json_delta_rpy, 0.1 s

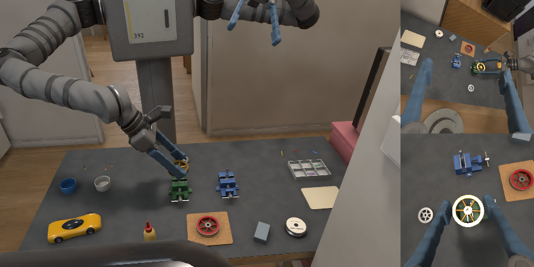R 583 -3 96, 10 59 -80, 99 -16 0, 58. L 444 251 400, 68 -34 -65, -13 -93 34, 124. Camera 1188 -90 616, -80 20 -56, 24 97 -1

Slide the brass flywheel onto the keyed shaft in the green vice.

{"right": {"position": {"x": -0.5, "y": 1.0, "z": -2.0}, "grip": 0.36}}
